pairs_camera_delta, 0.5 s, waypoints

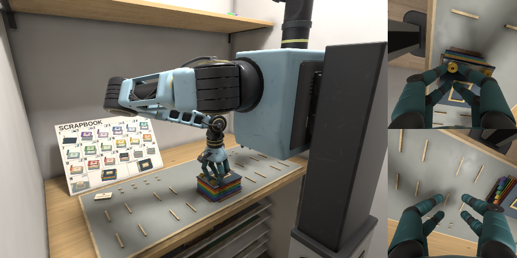R 256 71 994, 1 96 29, -53 25 -81, 32, tips 19 -24 131, 19 24 131, -19 24 131, -19 -24 131. L 85 183 796, 7 93 35, -74 -19 65, 18, tips 19 17 131, 19 -17 132, -19 -8 131, -19 8 131. Base. Camera 501, -1 -96 -29

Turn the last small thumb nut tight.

R: position x=+0 y=-1 z=+0 rotation rx=+0.3 ry=+0.4 rz=+0.3 grip=+1 thumb thumb_x=+0 thumb_y=+0 thumb_z=+0 index index_x=+0 index_y=+0 index_z=+0 middle middle_x=+0 middle_y=+0 middle_z=+0 ring ring_x=+0 ring_y=+0 ring_z=+0 | L: position x=+0 y=+0 z=+0 rotation rx=+0.1 ry=-0.2 rz=-0.1 grip=-18 thumb thumb_x=+0 thumb_y=-25 thumb_z=-13 index index_x=+0 index_y=+37 index_z=-22 middle middle_x=+0 middle_y=+33 middle_z=-23 ring ring_x=+0 ring_y=-34 ring_z=-24 | base forward=+0 left=+0 turn_left=+0.0
